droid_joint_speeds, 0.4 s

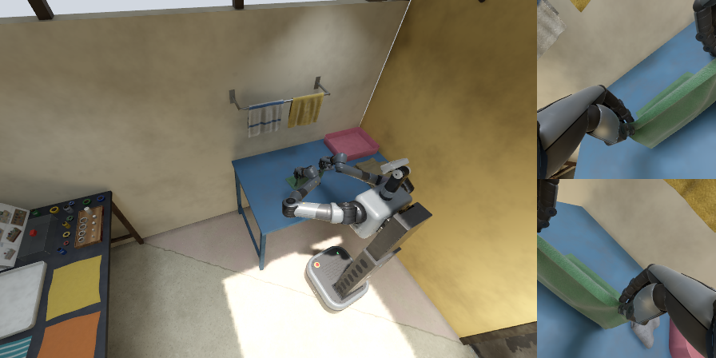R joints 32 31 -39 113 16 -85 49, 590 -82 169, 7 0 -100, 99 10 6, 0, tips 18 40 123, 24 57 124, 6 57 125, -13 49 121. L joints 58 67 -72 122 34 -66 79, 583 132 171, 7 0 -100, -100 4 -7, 0, tips 18 -40 123, 24 -57 125, 6 -57 124, -13 -51 121. Torso joints 679. Base. Camera -289 944 1469, 56 -34 -75, -48 -88 5

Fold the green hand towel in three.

[-0.02, 0.01, 0.00, 0.02, -0.01, 0.00, 0.01, 1.00, 0.000, 0.000, 0.000, 0.000, 0.000, 0.000, 0.000, 0.000, 0.000, 0.000, 0.000, 0.000, -0.01, 0.01, 0.00, 0.01, -0.02, 0.00, 0.01, 1.00, 0.000, 0.000, 0.000, 0.000, 0.000, 0.000, 0.000, 0.000, 0.000, 0.000, 0.000, 0.000, 0.000, 0.000, 0.000, 0.000]
